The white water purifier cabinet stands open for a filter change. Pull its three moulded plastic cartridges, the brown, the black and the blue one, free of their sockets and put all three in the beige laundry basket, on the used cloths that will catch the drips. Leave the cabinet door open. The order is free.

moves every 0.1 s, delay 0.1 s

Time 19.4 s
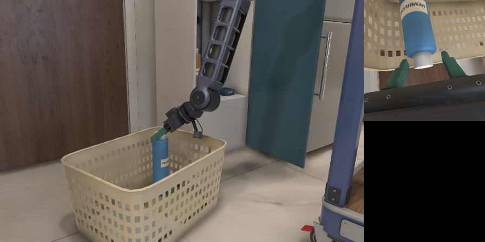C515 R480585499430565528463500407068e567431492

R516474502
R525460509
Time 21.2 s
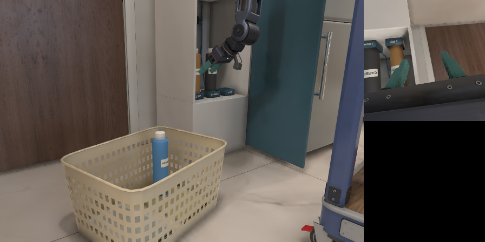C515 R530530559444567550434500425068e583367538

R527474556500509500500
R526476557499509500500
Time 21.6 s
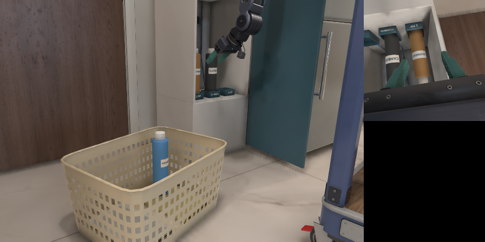C515 R539520580450567555426500433068e592358547

R516478559500506500500
R511481561500505499500
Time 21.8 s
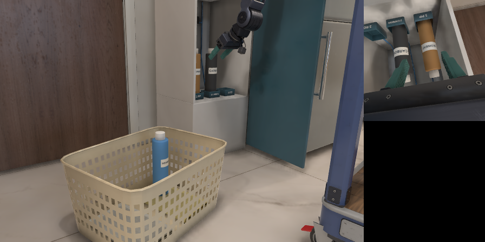C515 R543515593453567557423500437068e596355550

R506484562500504500500
R499488559
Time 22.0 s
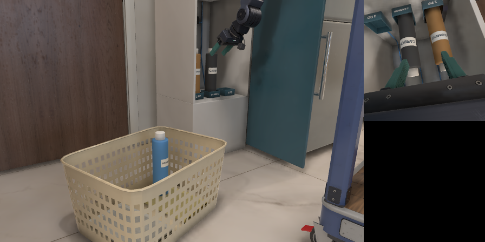C515 R544513602454567558421500438068e600353553

R495492555500501500500
R490496546
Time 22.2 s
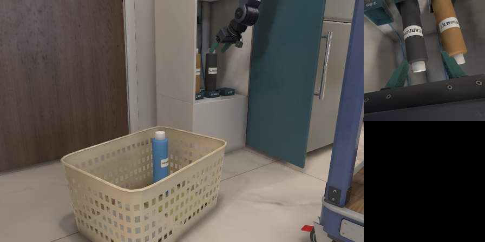C515 R543511612454567559421500439068e603353556

R488499538
R487501528
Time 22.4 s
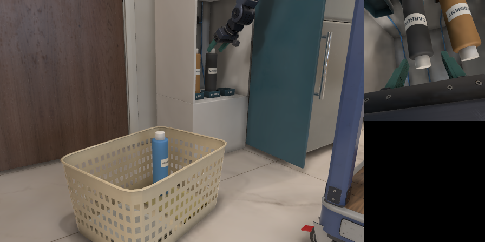C515 R540511621455567558421500439068e604355557

R489502520
R493502511
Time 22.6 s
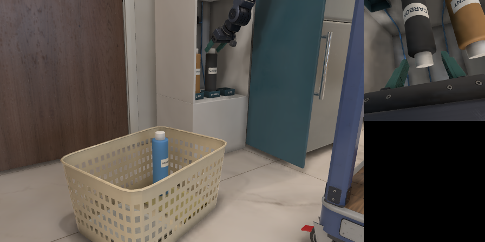C515 R539512624455567558421500439068e604357557

hold
hold
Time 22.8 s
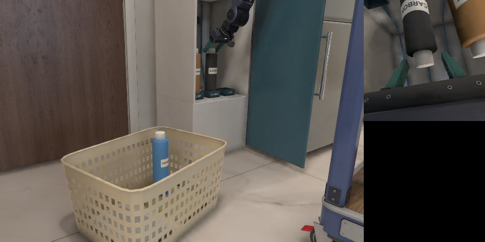C515 R538512625455567559421500439068e604358558

hold
R500500500500500500460
R500500500500500500460
R500500500500500500460
hold
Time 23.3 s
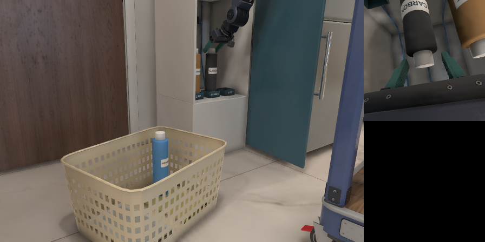C515 R538512625455567559421500439068e604358558

hold
R500499500500500500471
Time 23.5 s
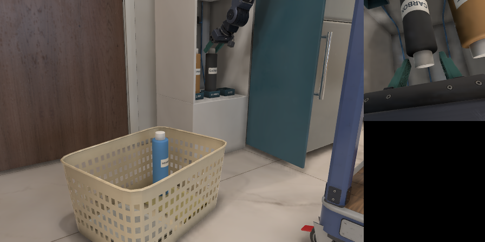C515 R538512625455567559421500439038e604358558

hold
hold
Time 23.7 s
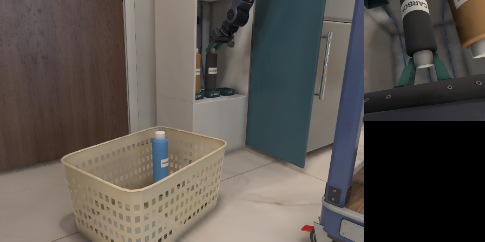C515 R538512625455567559421500439035e604358558

R500497500
R500493500
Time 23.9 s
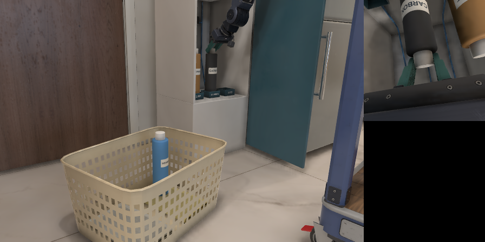C515 R538512625455567559421500439035e604358558

R500486500
R499479499
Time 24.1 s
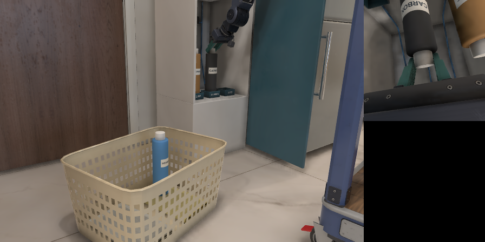C515 R538511626455567559421501439035e603357557

R499476498
R500471498e508477500
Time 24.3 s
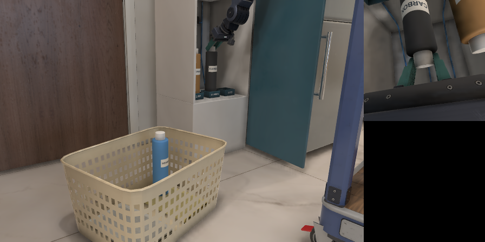C515 R538508626455567559421501439035e603354556

R501472498e509478501
R502476498
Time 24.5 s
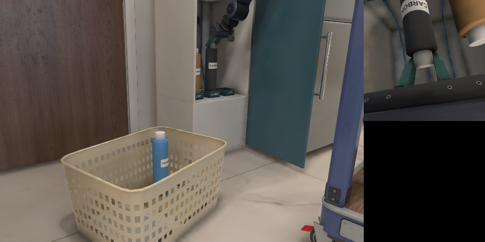C515 R538502625455567559421501439035e605350556

R501487498
R501498501
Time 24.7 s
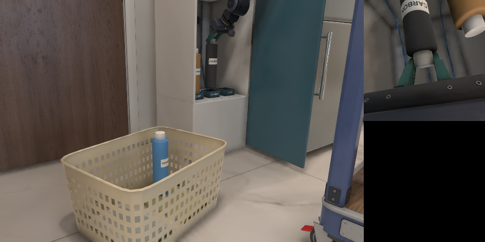C515 R538499625455567558421500439035e606347556

hold
hold
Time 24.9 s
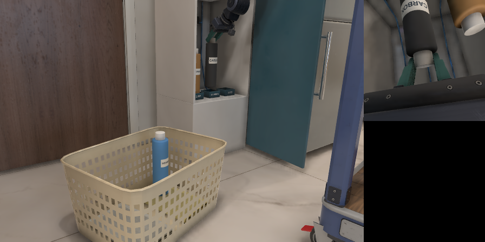C515 R538500625455567558421500439035e606347556

hold
hold
R505498486
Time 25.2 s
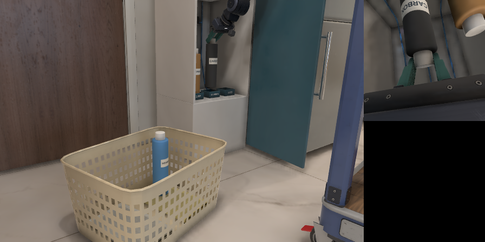C515 R538500625455567559421500439035e606347556

R510498471
R512496452
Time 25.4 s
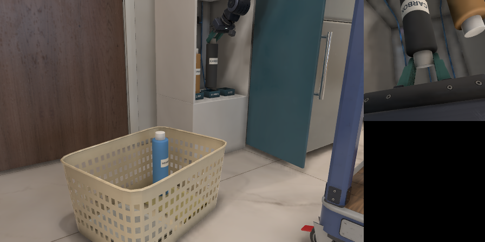C515 R539500621455567559421500439035e606345555

R509496443
R502495435500498500500
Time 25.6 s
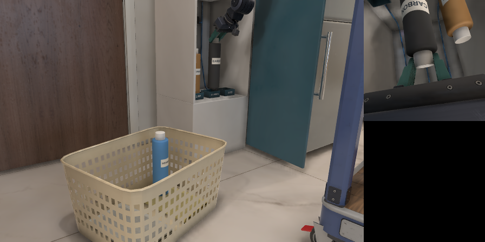C515 R541499611455567559421500439035e604342552

R497496434500496500500
R493498434500494500500
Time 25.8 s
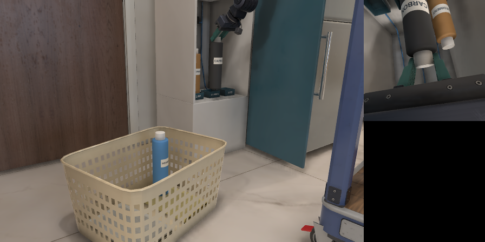C515 R541498599453567558422500437035e601339548

R489499435500493500500
R484501435500492500500
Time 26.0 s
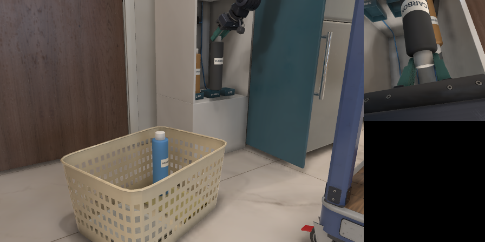C515 R540498587451567556425500434035e597337544

R481503435500492500500e481499479
R478504436500491500500
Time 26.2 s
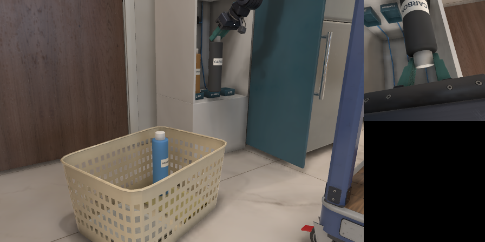C515 R536499575448567553428500430035e594337540

R477506437500491500500
R475506438500490500500
